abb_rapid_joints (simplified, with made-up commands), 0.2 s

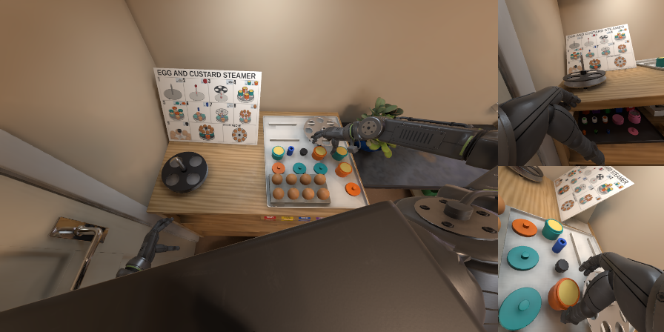R joints 52 86 -84 99 103 -24 -31, 435 -421 77, 0 0 -100, 87 49 0, 70, tips 12 -2 105, 20 81 105, 5 81 105, -8 33 56, -18 33 50. L joints -53 25 7 120 92 -18 -38, 265 216 9, 27 -57 -78, -96 -9 -27, 81, tips 13 10 103, 18 -89 104, 3 -90 105, -11 -90 102, -24 -88 86. Torso joints 798. Base. Head -15 60. Camera 115 -18 632, 48 -13 -87, -26 -97 0
T_ROB_R: MoveAbsJ [51.6,86.2,-84.1,98.9,102.8,-23.9,-31.0], v10, fine, tool0;
T_ROB_R: g_MoveTo 70.2;
T_ROB_R: Set_thumb [12.1,-2.2,104.5];
T_ROB_R: Set_index [20.0,80.6,105.1];
T_ROB_R: Set_middle [5.5,80.5,105.3];
T_ROB_R: Set_ring [-8.4,33.4,55.9];
T_ROB_R: Set_little [-17.7,32.6,49.9];
T_ROB_L: MoveAbsJ [-52.9,25.1,6.5,120.5,92.1,-18.0,-38.2], v10, fine, tool0;
T_ROB_L: g_MoveTo 80.6;
T_ROB_L: Set_thumb [12.6,10.4,103.3];
T_ROB_L: Set_index [17.7,-89.0,104.3];
T_ROB_L: Set_middle [3.3,-89.5,105.2];
T_ROB_L: Set_ring [-10.5,-90.1,102.1];
T_ROB_L: Set_little [-23.7,-87.9,85.7];
Set_torso [798.5];
Set_base [0.0,0.0,0.0];
Set_head [-14.9,60.0];

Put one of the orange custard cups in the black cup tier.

T_ROB_R: MoveAbsJ [51.6,86.1,-84.1,99.0,102.5,-23.9,-30.6], v10, fine, tool0;
T_ROB_R: Set_thumb [12.2,-2.1,104.5];
T_ROB_R: Set_index [19.9,80.8,105.1];
T_ROB_R: Set_middle [5.5,80.7,105.3];
T_ROB_R: Set_ring [-8.4,33.5,55.9];
T_ROB_R: Set_little [-17.5,32.5,49.9];
Set_base [-0.2,0.1,0.0];
